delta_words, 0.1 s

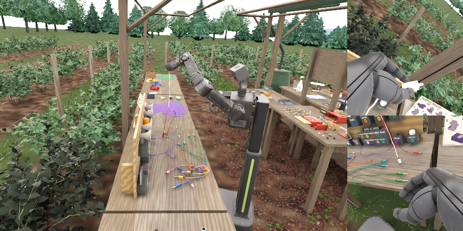R 446 718 2107, 16 65 -74, -98 17 -6, 21, tips 12 23 105, 18 56 105, 3 57 105, -10 57 102, -23 58 92. L -35 264 1785, -35 35 87, 82 -33 46, 0, tips 12 -31 104, 13 -51 105, 5 -38 53, -9 -36 47, -18 -35 43. Base. Camera 1739, 2 35 94, 100 -5 0

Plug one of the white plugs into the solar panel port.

R right 0 open 1t500500500i500500500m500500500r500500500l500500500 L left 4 up 78 near 13 tipaway 7 ccw 10 tipleft 2 close 1t503480492i504520491m500500500r500500500l501501501
